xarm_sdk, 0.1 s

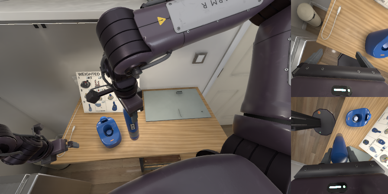R 347 -66 340, 0 0 -100, 98 18 0, 46. L 412 270 135, 24 0 -97, 0 -100 0, 110. Base. Camera 126 -30 679, 61 -27 -75, -40 -92 0
right.set_servo_cartesian([346.8, -65.5, 339.8, -179.7, 0.2, 100.5])
right.set_gripper_position(356)
left.set_servo_cartesian([411.7, 269.8, 135.1, 179.9, -14.1, 0.0])
left.set_gripper_position(850)
base.move(0.0, 0.0, 0.0)

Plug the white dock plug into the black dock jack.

right.set_servo_cartesian([390.4, -37.6, 356.2, -180.0, -0.2, 105.5])
right.set_gripper_position(283)
left.set_servo_cartesian([412.5, 269.9, 134.9, 179.9, -14.1, 0.0])
